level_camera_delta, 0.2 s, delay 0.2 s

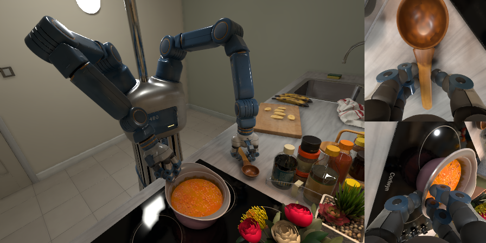R -79 446 469, 45 85 -27, 81 -51 -28, 2, tips 0 -12 116, 15 16 117, -15 10 120. L 224 517 627, 3 100 -5, -100 3 -3, 17, tips 0 20 115, 15 -19 117, -15 -20 117. Camera 547, -4 47 88, 100 8 0

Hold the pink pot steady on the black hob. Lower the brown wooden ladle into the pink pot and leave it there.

R499501500500500500498t500508495i500494497m500491496 L496459495500502499485t500492496i500506497m500507497
